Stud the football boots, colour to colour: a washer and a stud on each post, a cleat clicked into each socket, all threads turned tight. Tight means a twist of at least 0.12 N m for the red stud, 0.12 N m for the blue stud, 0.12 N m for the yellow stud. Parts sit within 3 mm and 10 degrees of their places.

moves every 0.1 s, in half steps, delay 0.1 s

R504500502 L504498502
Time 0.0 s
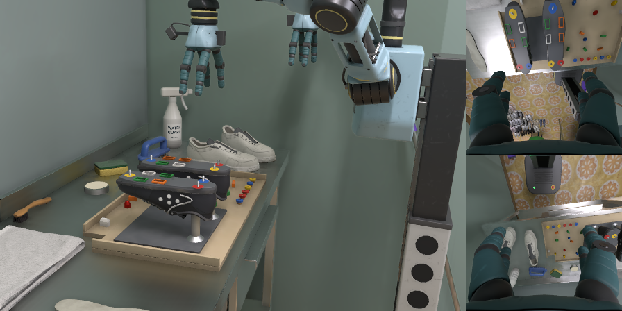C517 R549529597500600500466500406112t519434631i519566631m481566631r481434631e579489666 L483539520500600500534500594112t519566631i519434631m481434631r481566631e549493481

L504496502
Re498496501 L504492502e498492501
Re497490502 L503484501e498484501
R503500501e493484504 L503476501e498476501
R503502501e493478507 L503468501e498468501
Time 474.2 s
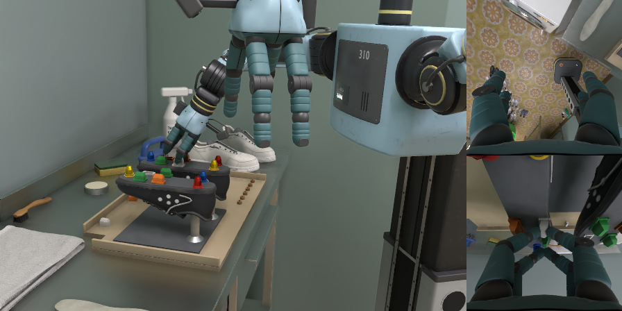C517 R465583530451587511477500403004t518489630i519510630m481505628r481495628e513526597 L508526372500600500477500597112t519566631i519434631m481434631r481566631e584479376

R502498503
R502494503
R502490503
R504486502
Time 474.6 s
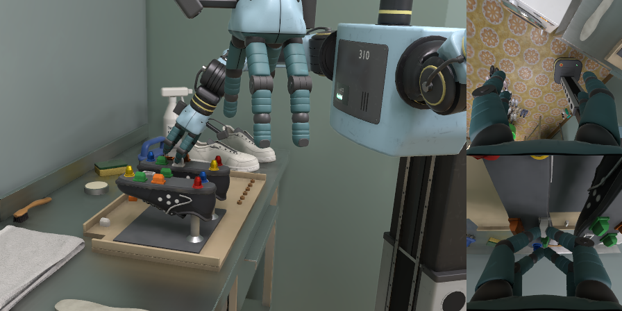C517 R465583530452587511477500403004t519489630i519510630m481505628r481495628e513526597 L508526372500600500477500597112t519566631i519434631m481434631r481566631e584479376

R504486502
R503488501
R500492500
hold
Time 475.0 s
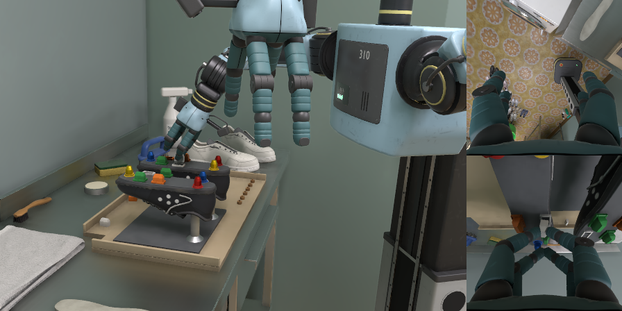C517 R465581530452587511477500403004t519489630i519510630m481505628r481495628e513525597 L508526373500600500477500597112t519566631i519434631m481434631r481566631e584479376

hold
R503498501
hold
hold
hold
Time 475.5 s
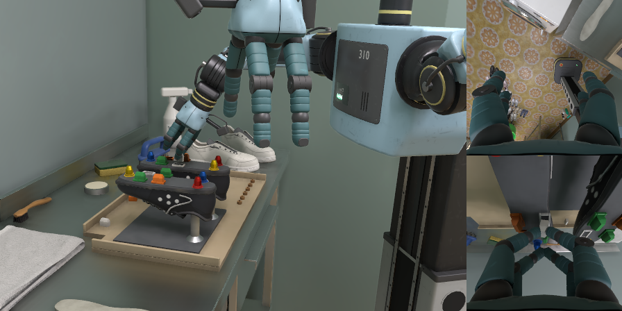C517 R465580530452587511477500403004t519489630i519510630m481505628r481495628e513525597 L508526373500600500477500597112t519566631i519434631m481434631r481566631e584479376

R501504502501502502500
R501508502
R501512502
R501510502498500501500
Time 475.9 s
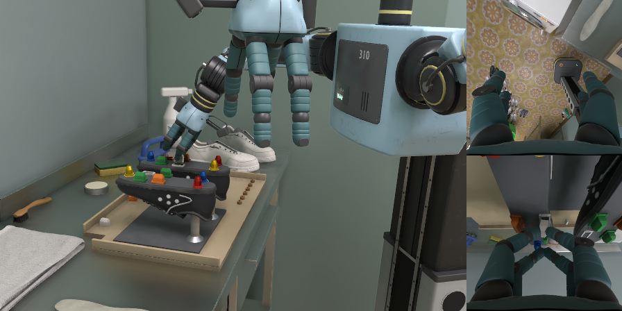C517 R465582530451586512476500403004t519489630i519510630m481505628r481495628e513526597 L508526373500600500477500597112t519566631i519434631m481434631r481566631e584479376

R503510501
R503508501
R503506501
hold
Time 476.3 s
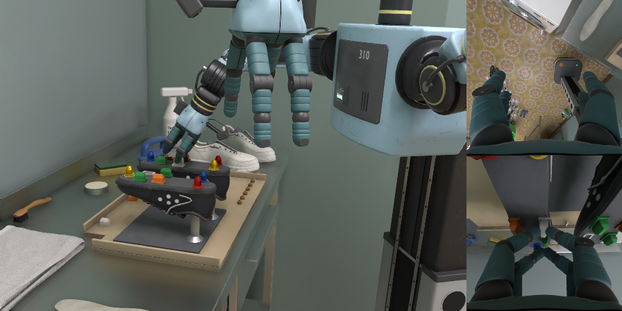C517 R465583530451586512476499403004t519489630i519510630m481505628r481495628e513526597 L508526372500600500477500597112t519566631i519434631m481434631r481566631e584479376

hold
Rt500512495i499480489m500485492r500515492
R501500502t500504499i500493497m500495498r500505498
Rt500499500i500501500m500501500r500499500
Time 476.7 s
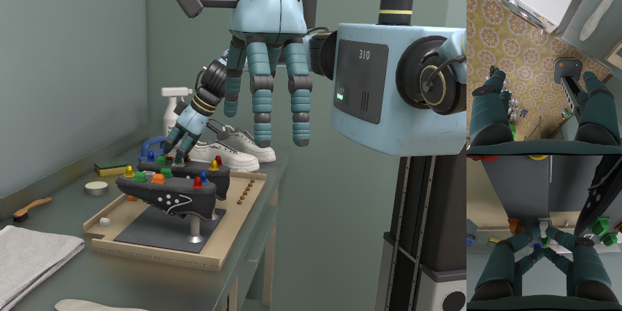C517 R465583530451586512476499403005t518489630i519510630m481506629r481494628e513526597 L508526372500600500477500597112t519566631i519434631m481434631r481566631e584479376

Rt500497500i500503500m500503500r500497500
Rt500497500i500503500m500503500r500497500
hold
R503498501
